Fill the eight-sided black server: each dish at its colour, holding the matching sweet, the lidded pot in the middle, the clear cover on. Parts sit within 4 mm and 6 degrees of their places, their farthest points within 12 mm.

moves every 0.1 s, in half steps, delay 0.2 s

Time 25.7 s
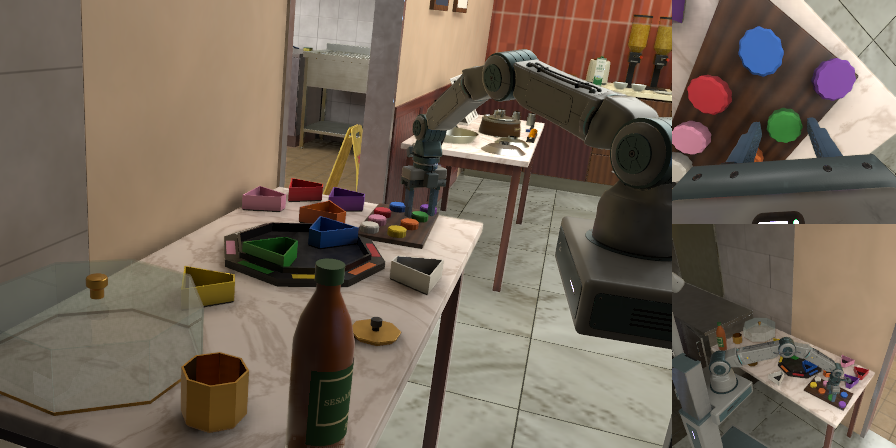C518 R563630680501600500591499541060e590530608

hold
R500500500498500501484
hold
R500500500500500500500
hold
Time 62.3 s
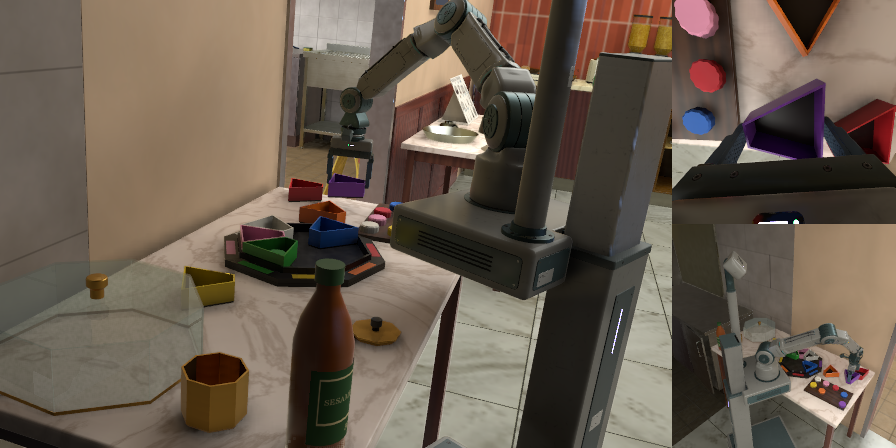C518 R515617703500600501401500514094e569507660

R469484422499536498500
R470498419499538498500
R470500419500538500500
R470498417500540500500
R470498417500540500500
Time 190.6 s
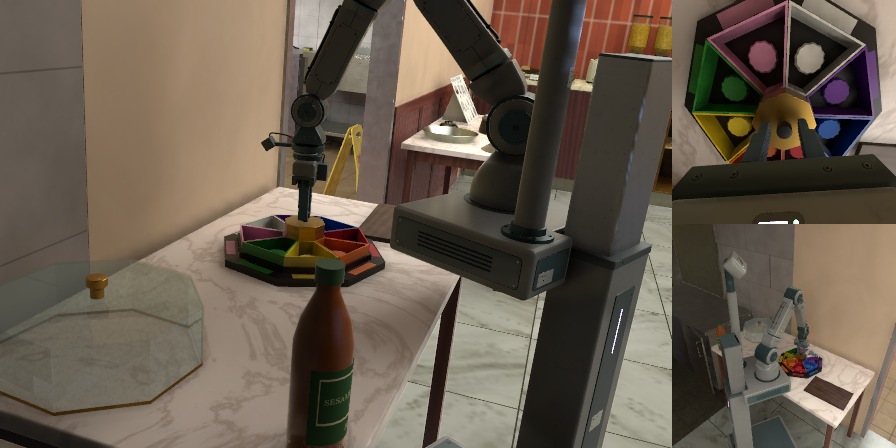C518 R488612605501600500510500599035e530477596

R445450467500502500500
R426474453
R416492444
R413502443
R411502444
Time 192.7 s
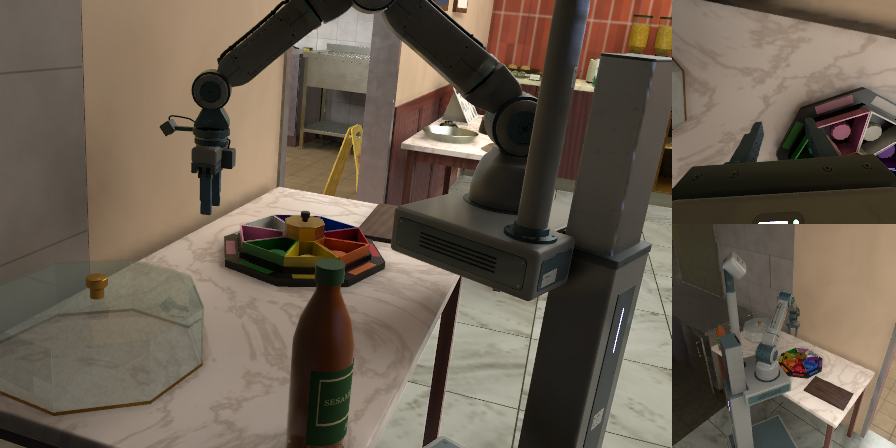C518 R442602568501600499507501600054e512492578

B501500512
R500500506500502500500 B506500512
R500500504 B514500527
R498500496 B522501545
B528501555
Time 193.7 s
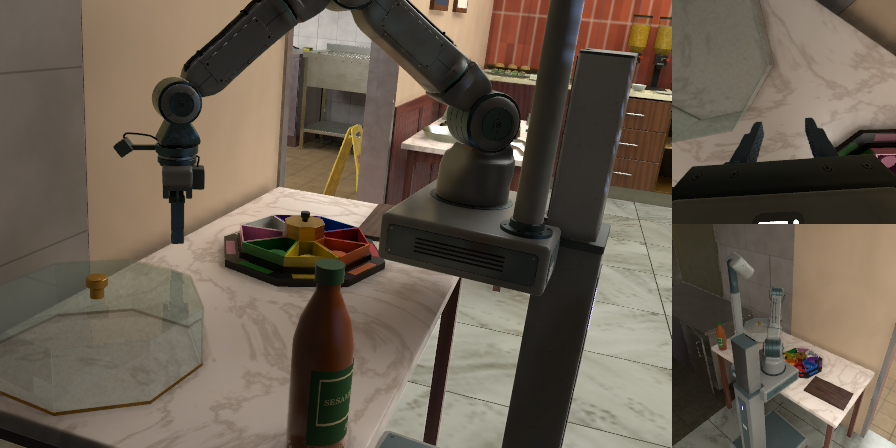C518 R435602526501600500475500597054e500492557

B512500526
hold
R500500504
hold
hold
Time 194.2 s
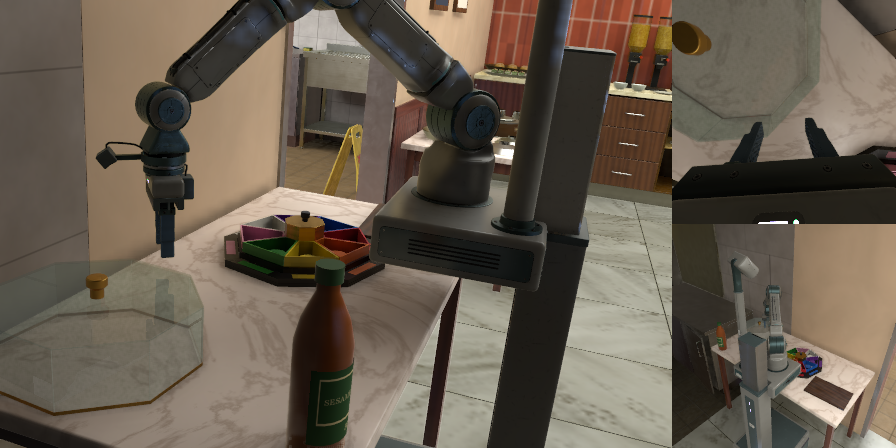C518 R434602513501600500465500594054e494492549

hold
hold
hold
hold
hold
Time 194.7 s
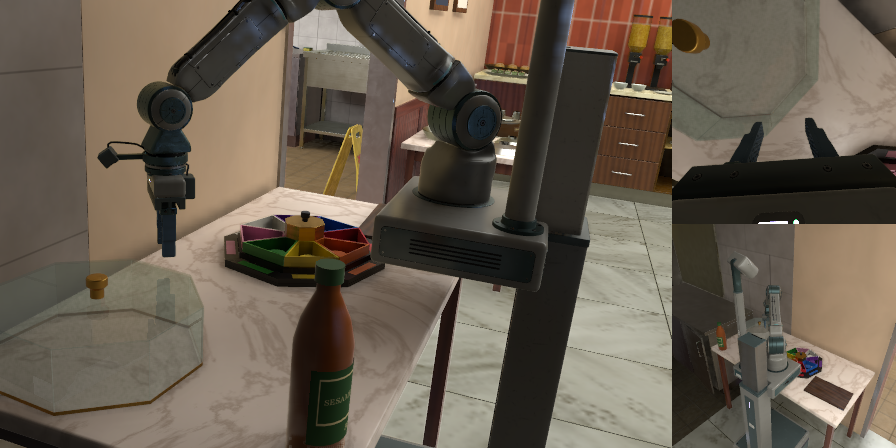C518 R434602513501600500465500594054e494492549

hold
R500490500
R498478496
R490462482
R480452463501500502500
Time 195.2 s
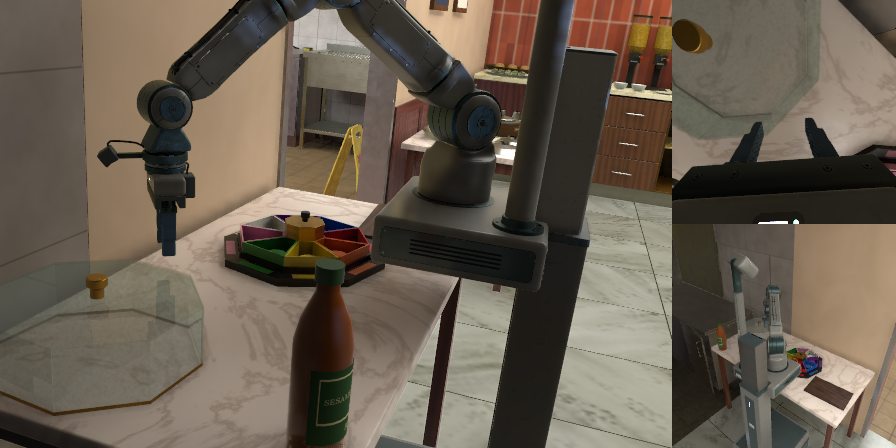C518 R434601512501600500464500593054e495491549

R467462442
R457482425
R454496415
R453502414
R457508423498502501500
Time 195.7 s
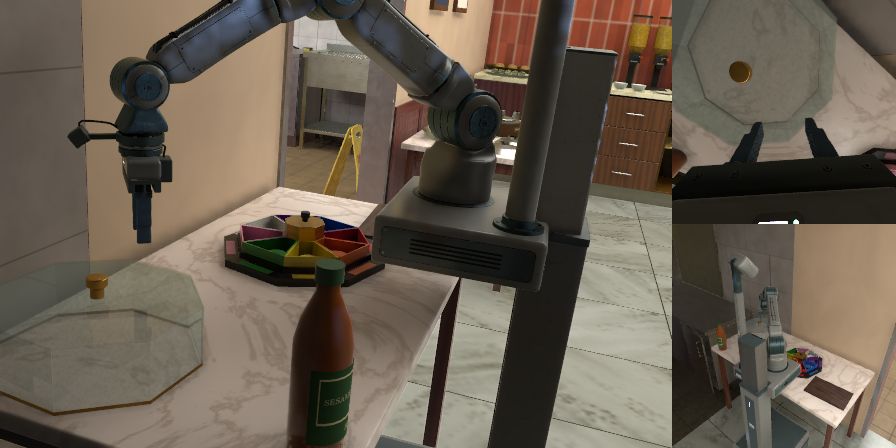C518 R427593498500600500464500593054e494496544

R461514434
R473516457
R488516477
R495508493
hold
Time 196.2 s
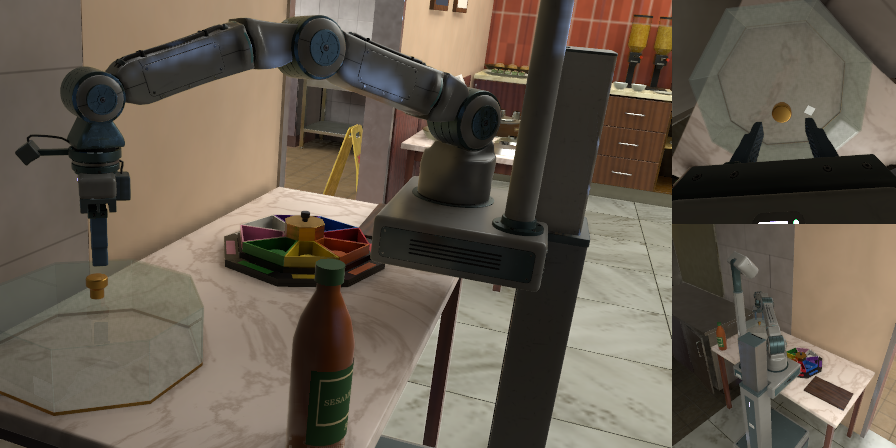C518 R417596481500600500465500594054e487519532

hold
hold
R499508498
R499518498
R499530498
R498532501
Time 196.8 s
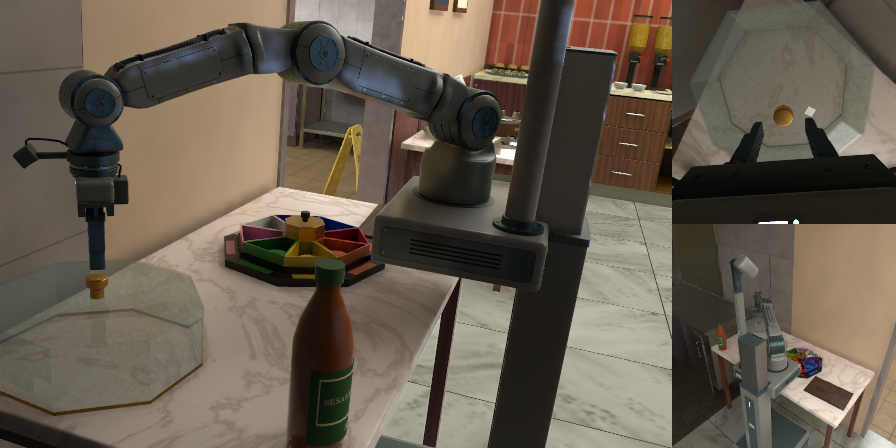C518 R417597481500600500465500594054e487522531

R500532500
R500530500
R500526500
R501522502
R501514502
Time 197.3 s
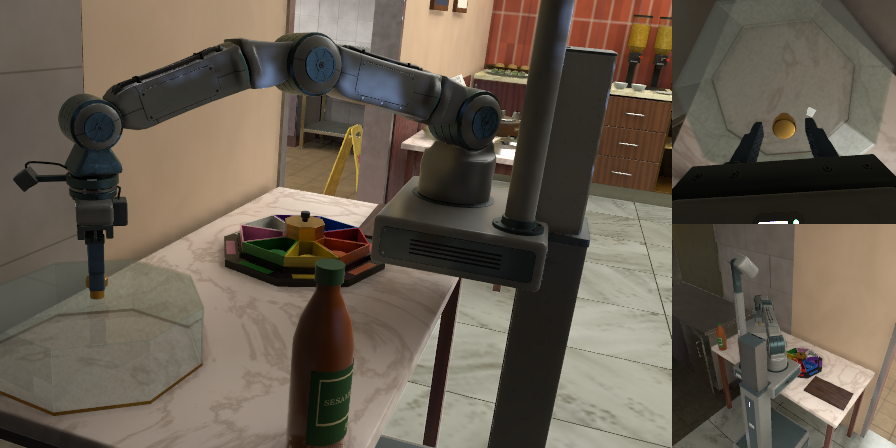C518 R417605480500600500465500594054e486526531

R500508500
hold
hold
R500498500500500500472
hold
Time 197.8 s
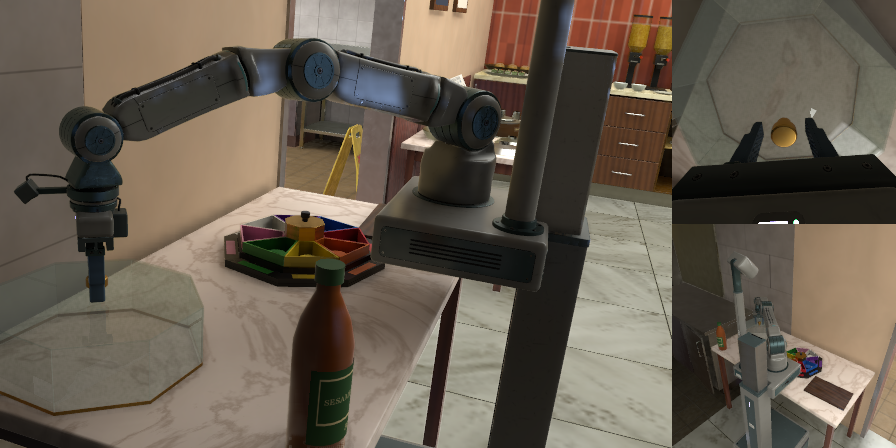C518 R417609481500600500465500594054e486528530

hold
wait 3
R500490500500500500505
R501476502
R503444507
R510418518
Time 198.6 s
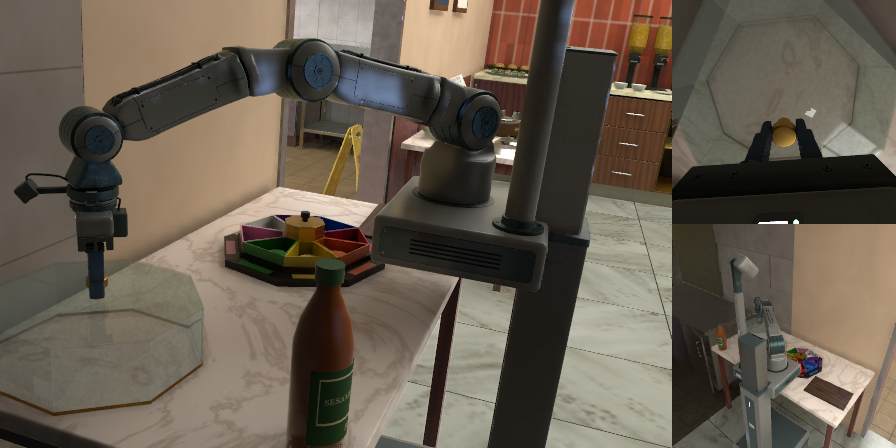C518 R417608481500600500465500594030e486528530

R522404536
R535408557500502500500
R541414572500504500500
R546424578500504500500
R548442584502504499500
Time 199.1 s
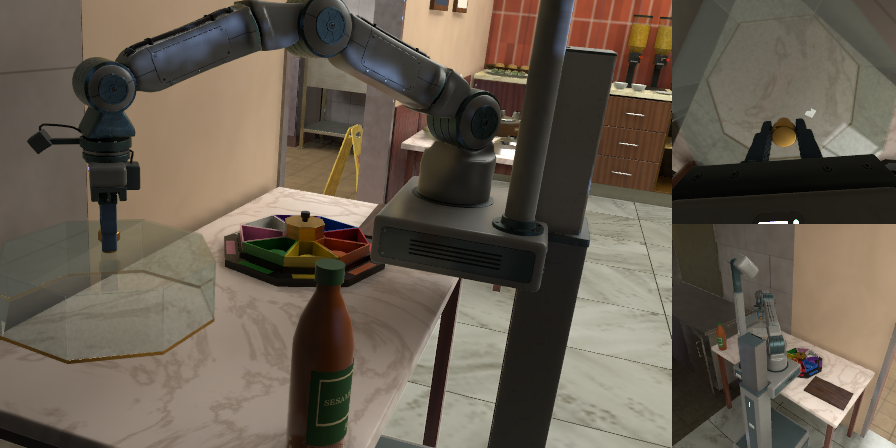C518 R421590488500600500465500594030e490507537

R553458590502504499500
R554476597502504499500
R554488599500504500500
R556496598499504498500
R556496596501504497500
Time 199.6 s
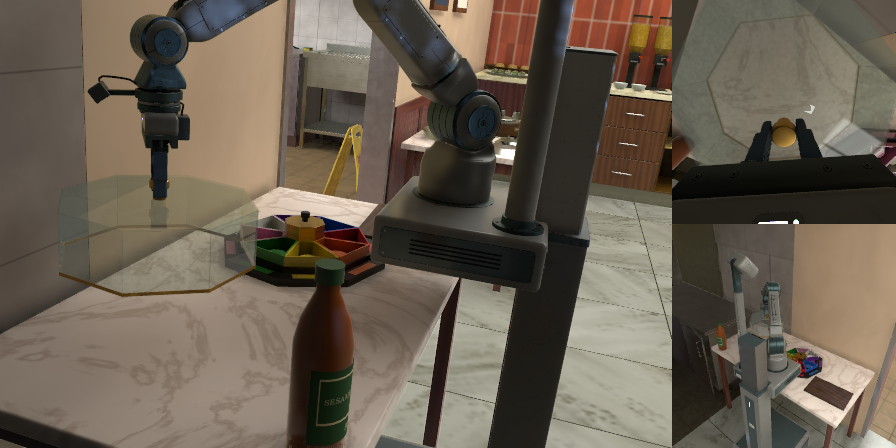C518 R436577514499600500469500595030e505478555

R556496596502506499500
R556496596
R556494598500504500500
R556494598501504497500
R556496598502506499500
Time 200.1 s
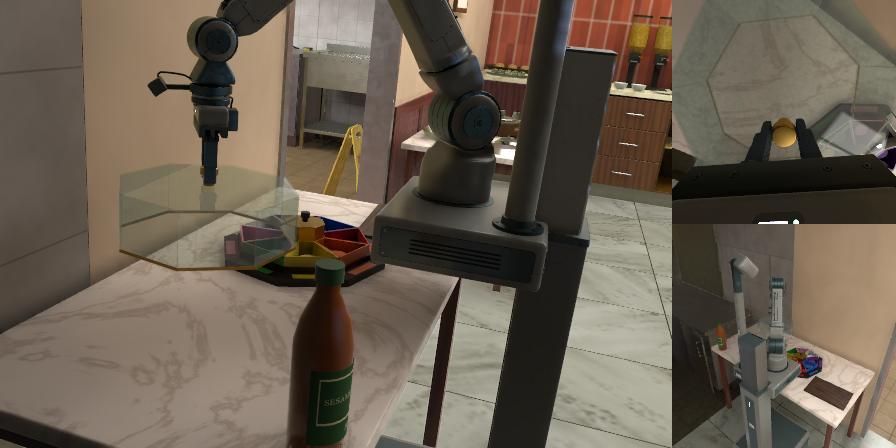C518 R449577537499600500473500596030e515468565

R556496598
R556494598500504500500
R556494598499506498500
R554496597501506497500
R556496596502504499500
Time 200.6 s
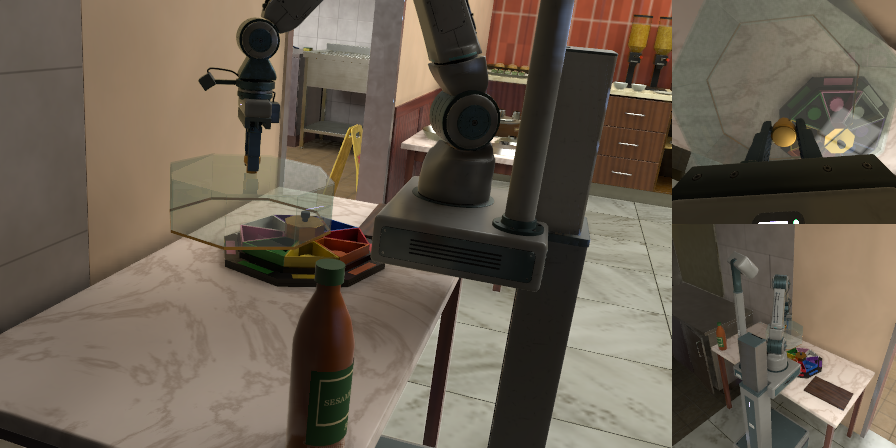C518 R464577563499600500476500597030e529460576

R556496596500504500500
R556496596500506500500
R553496595502506499500
R551496589502504499500
R539498568
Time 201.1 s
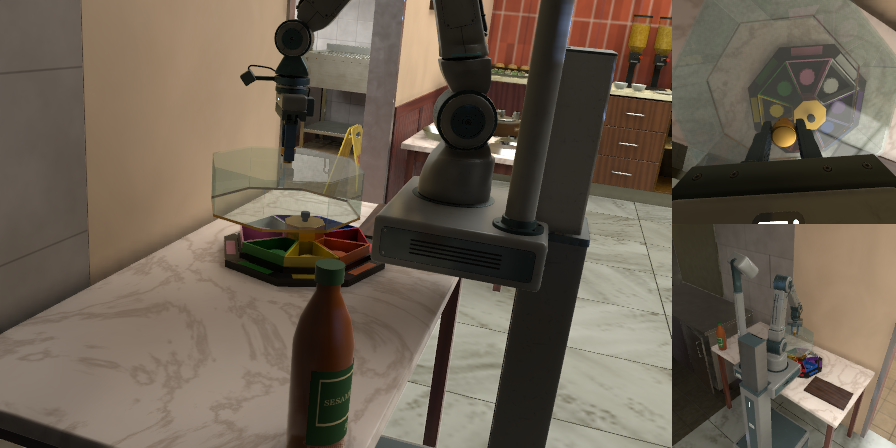C518 R479577589499600499481500598030e541456583

R526504546500502500500
R512522523
R503540507
R500554500
R499558498
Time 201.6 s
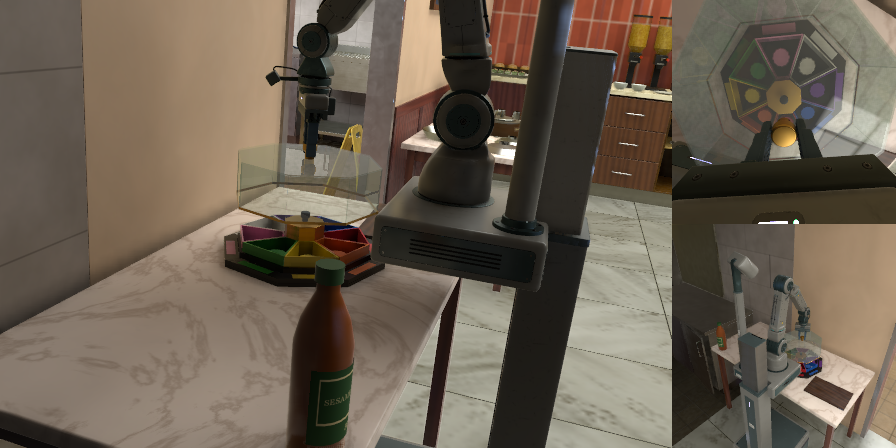C518 R489579605499600500483500599030e544455586

R500542500
R502522499
R502506499
hold
hold
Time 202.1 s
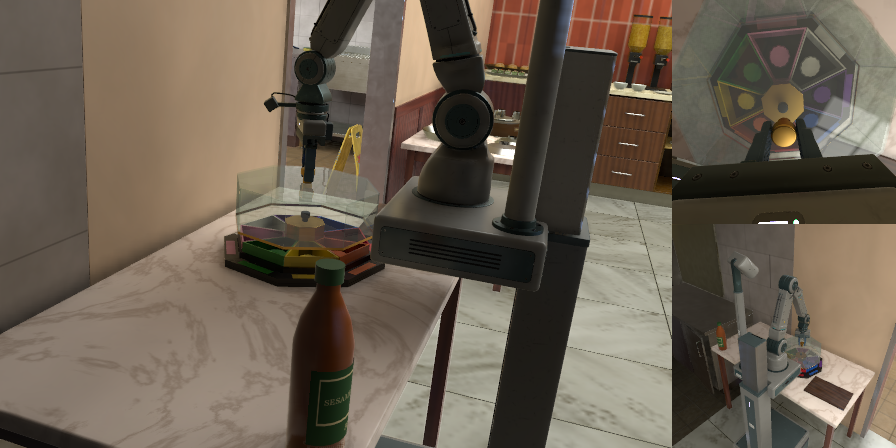C518 R488592605499600500483500599030e532459589

hold
R502504499500502500500
R502512499
R501522497
R499526498499500498500
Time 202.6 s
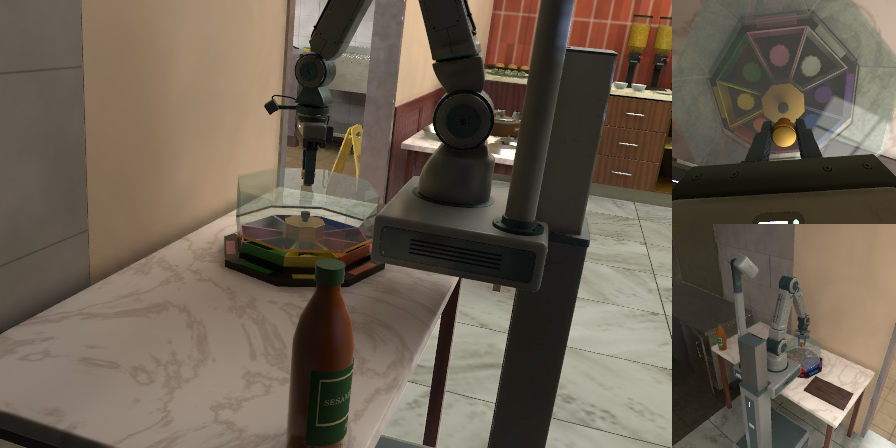C518 R489594605499600500484500599030e530460590

R502526499
R501522502
R503518501
R500514500
R500512500
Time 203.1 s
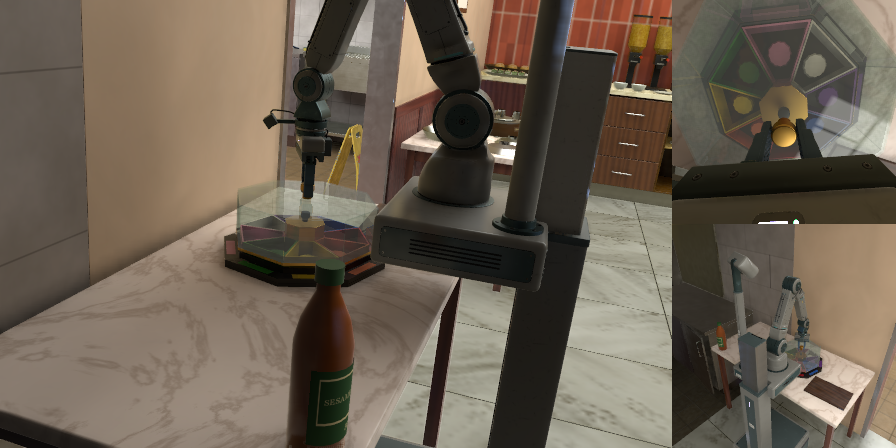C518 R489601605500600500484500599030e524462591

R500510500
R502508499
R500510500500500500520
hold
hold
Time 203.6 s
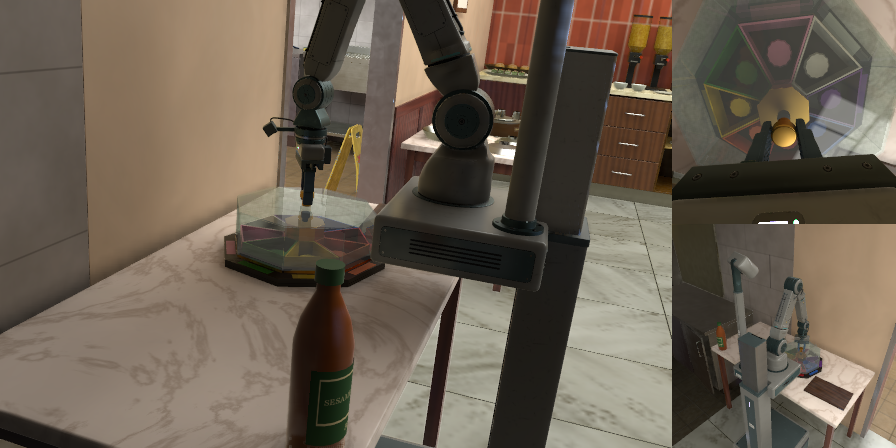C518 R489605605500600500484500599030e520465593

hold
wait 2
R502492499
R502480499500500500520
R500460500
R498440501
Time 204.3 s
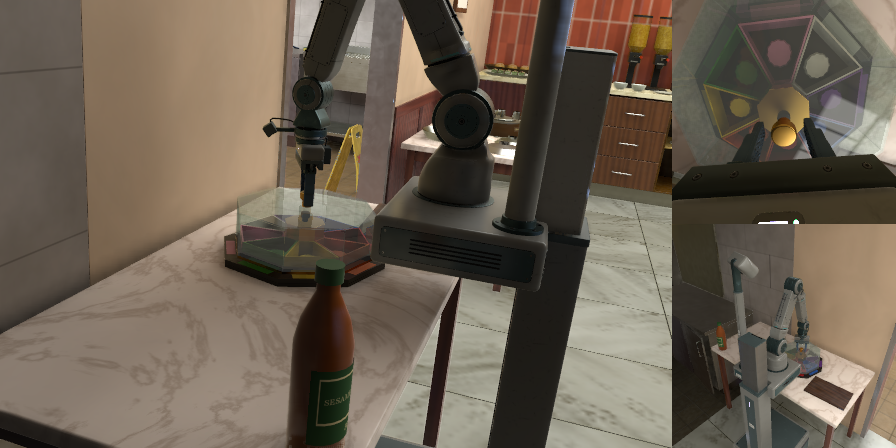C518 R489604605500600500484500599050e520465593

R500428500
R500424500
R500424500500500500500
R500432500
R500452500
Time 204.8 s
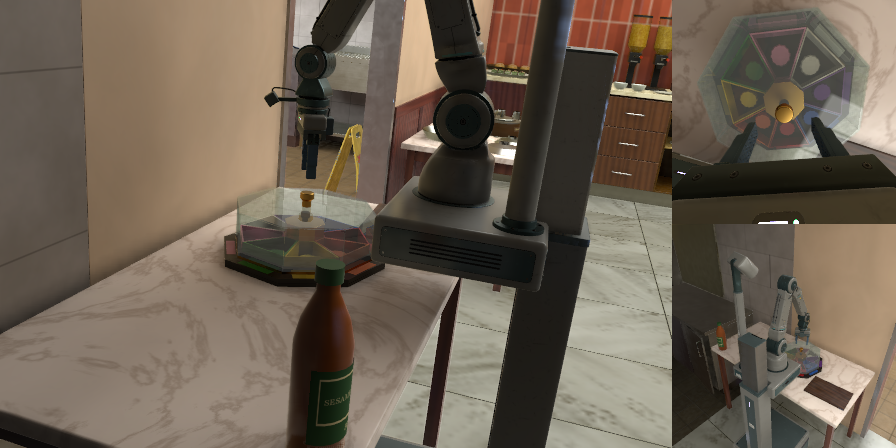C518 R489587605500600500484500599070e535458588

R501474502
R498490501
hold
R500500500
hold
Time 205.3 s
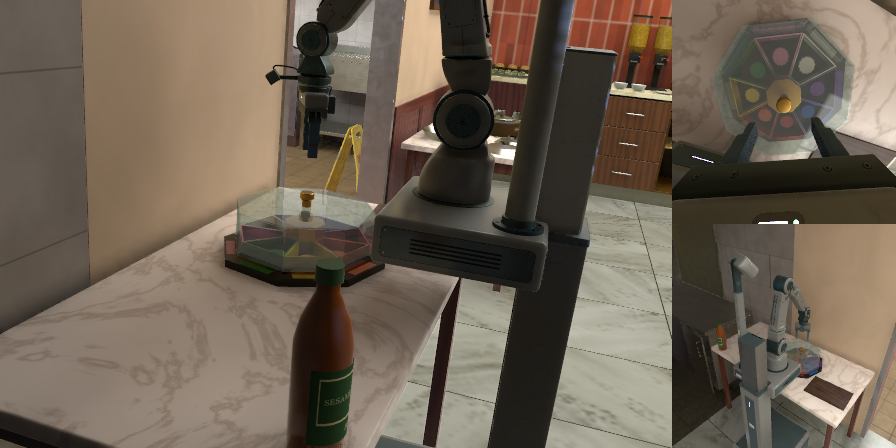C518 R489578605500600500484500599070e546455586

hold
hold
hold
hold
hold
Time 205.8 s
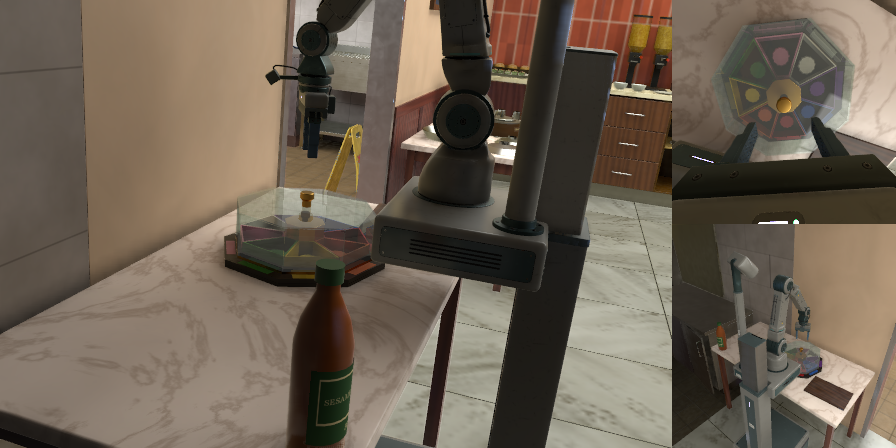C518 R489578605500600500484500599070e546455586

hold
hold
hold
hold
hold
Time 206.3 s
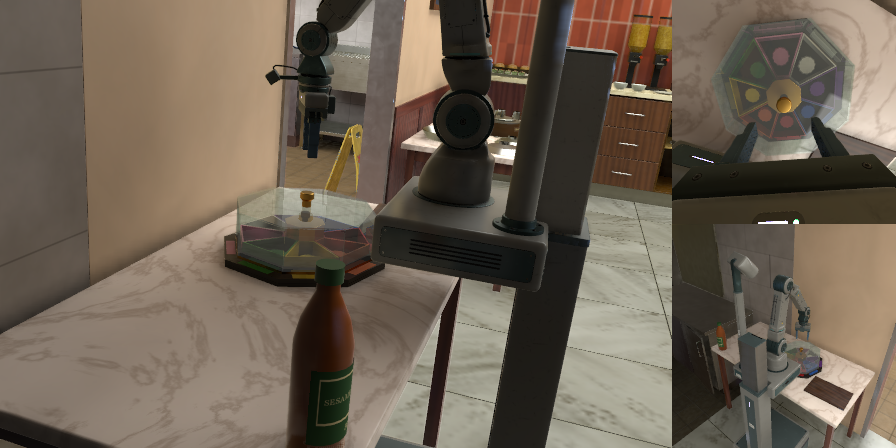C518 R489578605500600500484500599070e546455586

done
